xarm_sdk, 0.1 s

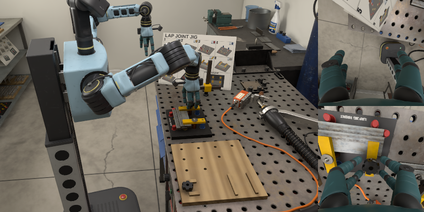R 491 -8 81, 0 0 -100, 7 100 0, 38, tips 19 -27 131, 19 28 131, -19 28 131, -19 -27 131. L 387 418 207, 0 0 -100, 0 -100 0, 112, tips 19 66 131, 19 -66 131, -19 -66 131, -19 66 131. Base. Camera 47 -1071 777, 22 82 -53, 96 -27 -1
right.set_servo_cartesian([490.7, -8.1, 81.3, -179.8, -0.2, 176.3])
right.set_gripper_position(291)
right.move_thumb(18.9, -26.9, 130.8)
right.move_index(18.6, 27.6, 131.2)
right.move_middle(-18.6, 27.5, 130.8)
right.move_ring(-18.6, -27.4, 131.2)
left.set_servo_cartesian([387.1, 418.1, 207.0, 179.9, 0.1, 0.0])
left.set_gripper_position(850)
left.move_thumb(18.6, 66.1, 131.1)
left.move_index(18.6, -66.1, 131.0)
left.move_middle(-18.6, -66.1, 131.0)
left.move_ring(-18.6, 66.1, 131.0)
base.move(0.0, 0.0, 0.0)

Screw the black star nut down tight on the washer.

right.set_servo_cartesian([490.6, -7.9, 80.7, -179.8, -0.3, 206.8])
right.set_gripper_position(290)
right.move_index(18.6, 27.5, 131.3)
right.move_middle(-18.6, 27.2, 130.7)
right.move_ring(-18.6, -27.3, 131.2)
left.set_servo_cartesian([387.3, 418.0, 207.0, 179.9, 0.1, 0.0])
base.move(-0.1, 0.0, 0.0)
